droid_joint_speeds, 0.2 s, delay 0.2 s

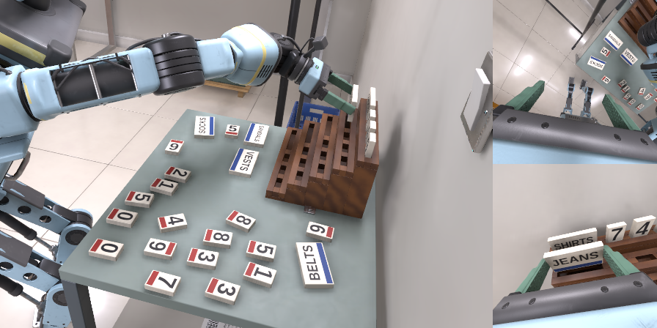R joints 136 0 -119 49 49 -66 -88, 819 -129 162, 83 -41 -38, -44 -90 1, 99. L joints 167 24 -94 73 -53 115 -125, 474 154 384, 0 0 -100, 0 -100 0, 110. Torso joints 331. Base. Camera 356 -959 594, 22 79 -58, 97 -21 8

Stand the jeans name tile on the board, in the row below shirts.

[0.01, 0.02, 0.00, 0.05, -0.01, -0.01, 0.02, 0.19, 0.00, 0.00, 0.00, 0.00, 0.00, 0.00, 0.00, 0.00, 0.000, 0.000, 0.000, 0.00]
